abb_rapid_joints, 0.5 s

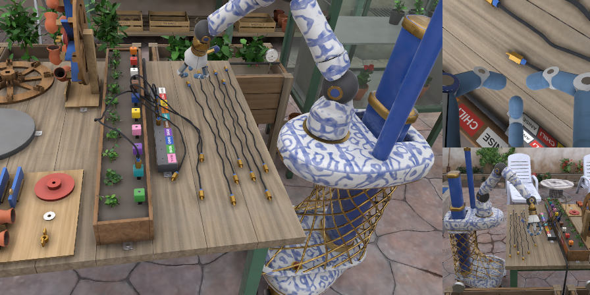R joints 43 34 8 100 -44 32 -87, 464 -399 70, 10 -45 -89, 10 89 -44, 27, tips 0 -21 132, 19 11 133, -18 10 133. Torso joints 493. Base. Camera 703 930 805, -22 -74 -63, -97 22 9
MoveAbsJ [42.9,34.3,7.9,100.0,-44.4,32.3,-87.4], vmax, fine, tool0;
g_MoveTo 26.6;
Set_thumb [0.0,-21.4,132.5];
Set_index [18.5,10.6,132.6];
Set_middle [-18.4,10.3,133.0];
Set_torso [493.2];
Set_base [0.0,0.0,0.0];

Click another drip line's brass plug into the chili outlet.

MoveAbsJ [31.3,39.2,-5.9,104.7,-66.3,22.0,-76.2], vmax, fine, tool0;
g_MoveTo 27.0;
Set_thumb [0.0,-21.5,132.5];
Set_index [18.6,10.6,132.5];
Set_middle [-18.5,10.3,132.9];
Set_base [0.1,0.0,0.0];
